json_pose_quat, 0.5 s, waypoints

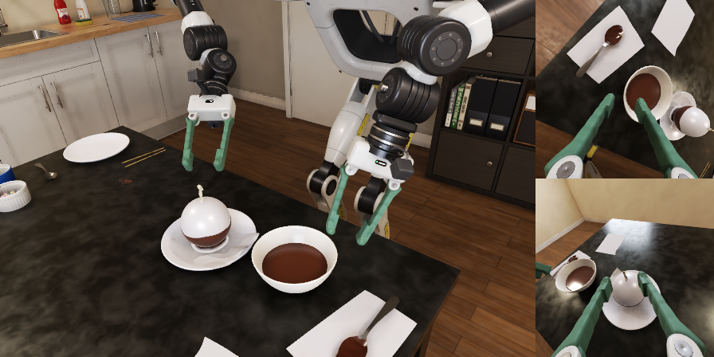R 759 23 181, 70 48 -53, 56 -83 0, 51. L 704 341 119, 37 -16 -92, 46 -82 33, 41. Camera 1183 607 567, -62 -58 -53, -66 75 -6
{"right": {"position": [0.759, 0.023, 0.181], "rotation": [0.143, -0.837, -0.256, -0.462], "gripper": 0.051}, "left": {"position": [0.704, 0.341, 0.119], "rotation": [0.128, 0.941, 0.267, 0.161], "gripper": 0.041}}

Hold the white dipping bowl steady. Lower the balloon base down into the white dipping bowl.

{"right": {"position": [0.764, 0.027, 0.173], "rotation": [0.147, -0.831, -0.260, -0.470]}, "left": {"position": [0.708, 0.340, 0.111], "rotation": [0.132, 0.939, 0.270, 0.167]}}
